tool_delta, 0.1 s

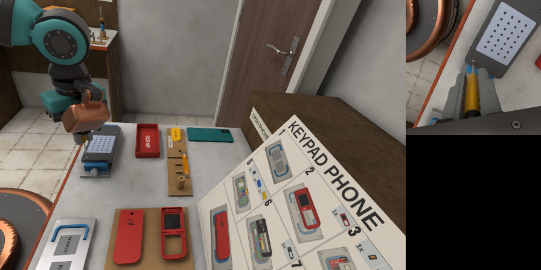R -232 350 430, 0 100 0, 65 0 76, 14. Camera 450, 9 57 82, 99 -15 0

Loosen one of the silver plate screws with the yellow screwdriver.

R500500500501500574486
